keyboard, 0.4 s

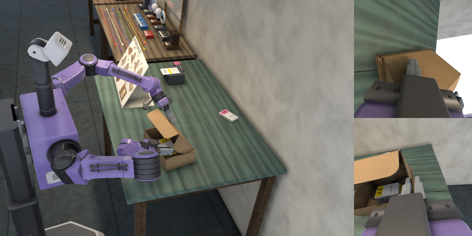R 40 1096 1253, 86 32 40, 42 1 -91, 12. L 56 1090 1474, 57 72 -40, 14 -56 -81, 0. Base. Camera 1229, 4 59 81, 100 -7 0

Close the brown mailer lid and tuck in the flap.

R> d29 r39 s5 k12 q6 j26 z18
